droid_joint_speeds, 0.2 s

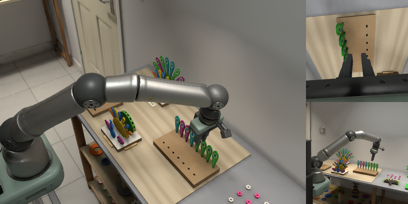R joints 49 47 23 60 -9 80 -119, 563 -359 171, 0 16 -99, -100 1 0, 19. Torso joints 462. Camera 12 -855 971, 43 62 -65, 82 -58 0

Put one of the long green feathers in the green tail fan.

[-0.32, 0.39, -0.23, -0.78, -0.40, 0.05, 0.03, 0.83, 0.000]
